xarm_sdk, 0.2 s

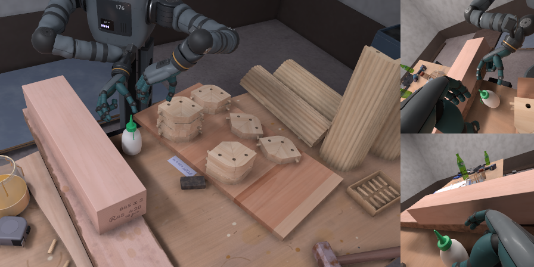R 410 131 109, 59 61 -53, 73 -68 3, 76, tips 16 1 124, 24 92 126, 7 92 125, -10 40 66, -21 39 59. L 450 260 241, 0 0 -100, -17 99 0, 48, tips 15 -15 124, 21 -78 126, 4 -78 125, -13 -79 122, -27 -81 109. Camera 1313 502 921, -74 -9 -67, -21 97 10
right.set_servo_cartesian([409.6, 131.3, 109.4, 176.6, -57.9, 50.0])
right.set_gripper_position(674)
right.move_thumb(15.6, 1.2, 124.3)
right.move_index(24.2, 92.2, 125.6)
right.move_middle(6.6, 92.5, 125.4)
right.move_ring(-10.3, 39.7, 66.0)
right.move_little(-21.3, 39.2, 59.4)
left.set_servo_cartesian([449.8, 259.9, 240.7, -180.0, 0.1, -170.1])
left.set_gripper_position(424)
left.move_thumb(15.0, -15.2, 124.4)
left.move_index(21.4, -78.0, 125.7)
left.move_middle(4.1, -78.0, 125.4)
left.move_ring(-12.7, -78.6, 122.0)
left.move_little(-27.5, -80.7, 109.2)

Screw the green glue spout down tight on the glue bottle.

right.set_servo_cartesian([406.6, 128.2, 119.5, 176.4, -58.0, 50.1])
right.set_gripper_position(679)
right.move_thumb(15.9, 1.3, 124.3)
right.move_index(24.1, 93.0, 125.5)
right.move_middle(6.5, 93.3, 125.4)
right.move_ring(-10.4, 39.7, 66.0)
right.move_little(-21.6, 39.2, 58.9)
left.set_servo_cartesian([449.6, 259.8, 240.7, -180.0, 0.1, -170.1])
left.set_gripper_position(425)
left.move_thumb(15.0, -14.7, 125.0)
left.move_index(21.4, -78.1, 125.6)
left.move_middle(4.2, -78.2, 125.4)
left.move_ring(-12.6, -78.1, 121.9)
left.move_little(-27.4, -80.5, 109.2)
